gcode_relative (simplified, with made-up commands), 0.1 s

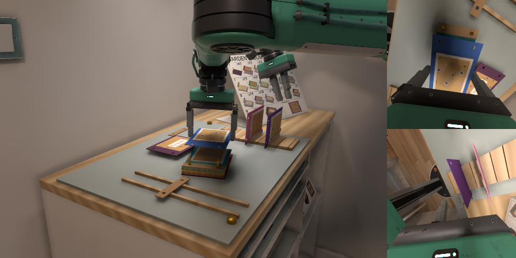R 449 13 157, -37 8 -92, 91 -15 -38, 22. L 534 289 85, 0 0 -100, 92 39 0, 104. Base. Camera 94 936 335, 59 -76 -29, -79 -61 0

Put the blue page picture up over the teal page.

T2 G91 G1 X-3.0 Y6.5 Z-2.3 A0.0 B0.1 C0.5 S98.4
